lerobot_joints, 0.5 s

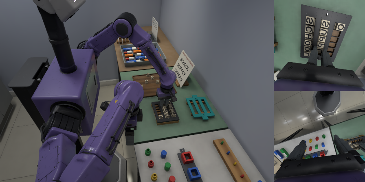R joints 146 67 63 142 86 111 -146, 298 -199 236, 0 0 -100, 0 100 0, 94. L joints 137 -12 13 98 11 -43 127, 499 107 46, 0 0 -100, -99 -13 0, 17. Torso joints 753. Base. Camera 307 -588 819, 3 73 -69, 100 -3 1
{"right_j1.pos": 145.8, "right_j2.pos": 67.3, "right_j3.pos": 63.1, "right_j4.pos": 141.6, "right_j5.pos": 86.3, "right_j6.pos": 110.7, "right_j7.pos": -146.4, "right_grip.pos": 100, "left_j1.pos": 136.6, "left_j2.pos": -12.5, "left_j3.pos": 13.0, "left_j4.pos": 98.1, "left_j5.pos": 10.8, "left_j6.pos": -42.9, "left_j7.pos": 126.7, "left_grip.pos": 18, "t1.pos": 753.2, "forward.pos": 0.0, "left.pos": 0.0, "turn_left.pos": 0.0}

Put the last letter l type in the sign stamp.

{"right_j1.pos": 145.8, "right_j2.pos": 67.2, "right_j3.pos": 63.2, "right_j4.pos": 141.6, "right_j5.pos": 86.3, "right_j6.pos": 110.7, "right_j7.pos": -146.3, "right_grip.pos": 100, "left_j1.pos": 136.4, "left_j2.pos": -12.5, "left_j3.pos": 13.0, "left_j4.pos": 98.0, "left_j5.pos": 10.8, "left_j6.pos": -42.7, "left_j7.pos": 126.6, "left_grip.pos": 34, "t1.pos": 753.2, "forward.pos": 0.0, "left.pos": 0.0, "turn_left.pos": 0.0}
